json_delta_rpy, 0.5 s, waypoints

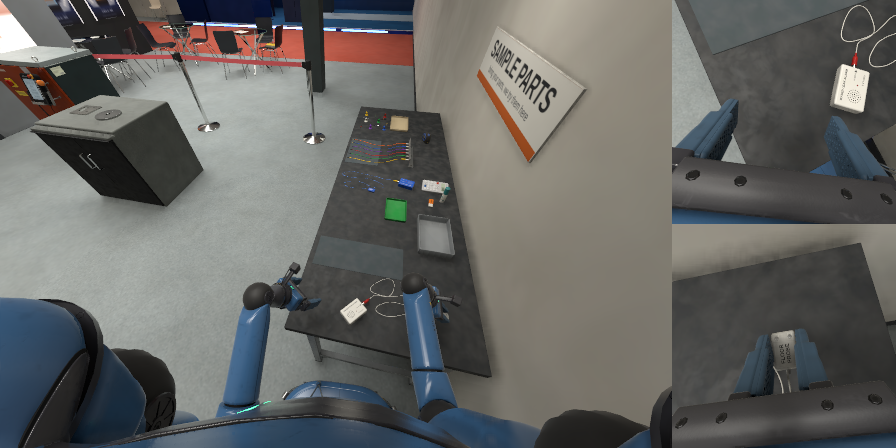R 416 -334 870, -6 -64 -77, -100 10 0, 26. L 420 143 934, 47 -39 -79, -65 -76 0, 93. Base. Camera 107 8 1667, 65 7 -76, 11 -99 0

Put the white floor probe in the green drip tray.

{"right": {"position": {"x": 78.6, "y": 19.2, "z": 31.5}, "rotation": {"roll": 0.1, "pitch": 0.4, "yaw": 21.3}, "grip": 0.00}, "left": {"position": {"x": 0.1, "y": 0.1, "z": -0.1}}, "base": {"forward": 0.1, "left": 0.0, "turn_left": 0.0}}
